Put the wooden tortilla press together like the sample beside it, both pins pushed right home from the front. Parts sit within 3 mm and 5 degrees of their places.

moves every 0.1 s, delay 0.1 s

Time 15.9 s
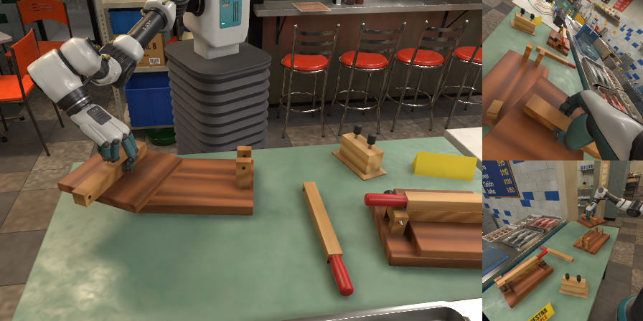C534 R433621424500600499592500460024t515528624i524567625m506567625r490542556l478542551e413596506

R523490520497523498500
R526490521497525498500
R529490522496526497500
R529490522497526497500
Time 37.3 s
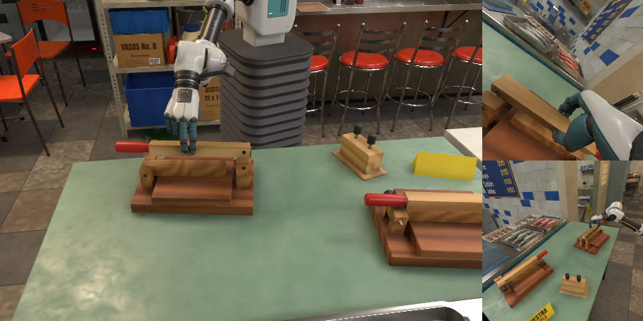C534 R469626448496598482497482402024t516526624i524565626m507565625r490543556l478542551e466617553

R500499506501500500500
R501500503504500500500
R501503500507500500500
R501504498508500500500
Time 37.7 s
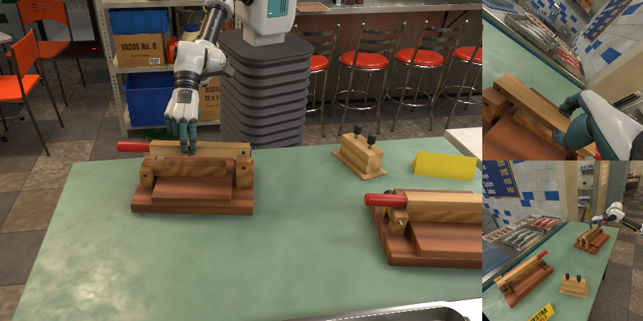C534 R468627449496599486497485401024t516526624i524565626m507565625r490543556l478542551e465617553

R501506497508500500500
R500507498507500500500
R500508498506500500500
R500507500
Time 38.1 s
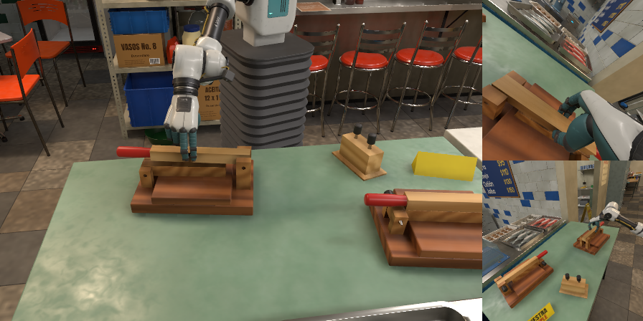C534 R468631448497600496497496400024t516526624i524565626m507565626r490543556l478542551e470613549

R501505501502500500500
R501502502
hold
hold
